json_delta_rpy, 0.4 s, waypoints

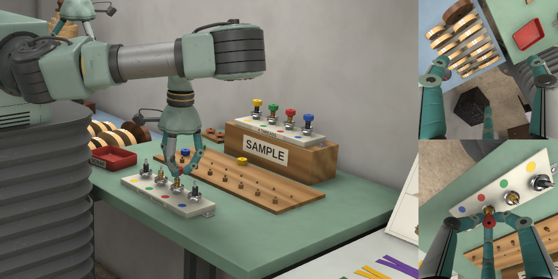R 347 -251 76, 0 0 -100, 88 47 0, 18, tips 0 -16 146, 16 9 146, -14 8 145. L 382 231 260, 0 0 -100, 0 -100 0, 142, tips 0 82 147, 71 -41 147, -71 -41 147. Base. Camera -494 -1268 559, 64 70 -30, 75 -66 4

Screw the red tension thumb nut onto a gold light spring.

{"right": {"position": {"x": 0.0, "y": 0.2, "z": -5.3}, "grip": 0.02, "thumb": {"thumb_x": 0.0, "thumb_y": 13.3, "thumb_z": -6.9}, "index": {"index_x": -19.7, "index_y": -10.3, "index_z": -11.8}, "middle": {"middle_x": 17.9, "middle_y": -9.2, "middle_z": -10.1}}}
